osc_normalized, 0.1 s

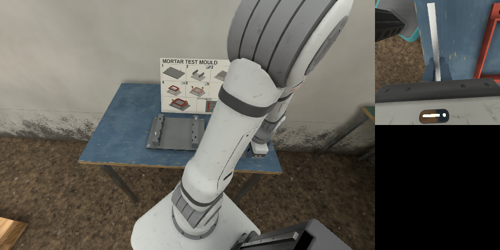R 72 -322 74, 0 1 -100, 74 -67 0, 10. Base. Head -40 50. Camera -18 101 670, 50 -42 -76, -64 -77 0

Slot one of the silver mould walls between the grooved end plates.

[0.112, 0.078, 0.061, 0.000, 0.000, 0.000, 1.00, 0.000, 0.000, 0.000, 0.000, 0.000]
